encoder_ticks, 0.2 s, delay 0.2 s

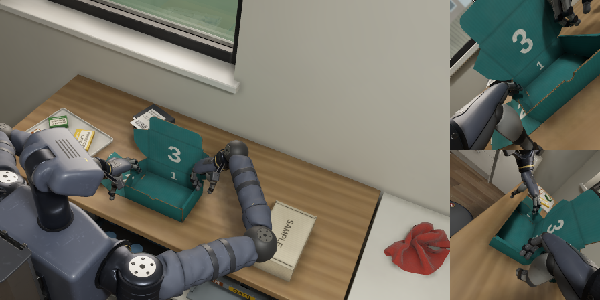R joints 79 33 -76 81 105 -74 -49, 558 -91 886, 0 -7 -100, -7 100 -7, 25, tips 15 26 125, 24 66 126, 6 67 125, -10 40 66, -21 39 60. L joints 64 54 -84 136 24 -83 82, 459 159 831, 15 0 -99, -99 3 -15, 96, tips 15 21 118, 21 -114 119, 4 -115 121, -13 -117 116, -29 -112 97. Torso joints 603. Base. Camera -410 -649 2160, 64 33 -70, 52 -85 8
2952,2426,1182,2971,3239,1201,1485,25,15,26,125,24,66,126,6,67,125,-10,40,66,-21,39,60,2777,2662,1097,3591,2324,1108,2976,96,15,21,118,21,-114,119,4,-115,121,-13,-117,116,-29,-112,97,603,0,0,2048

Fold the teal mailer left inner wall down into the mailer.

2952,2427,1182,2978,3237,1203,1491,25,15,27,125,24,66,126,6,66,125,-10,40,66,-21,39,59,2777,2663,1096,3588,2330,1114,2971,96,15,21,118,21,-114,119,4,-115,121,-12,-114,117,-29,-112,97,602,0,0,2048
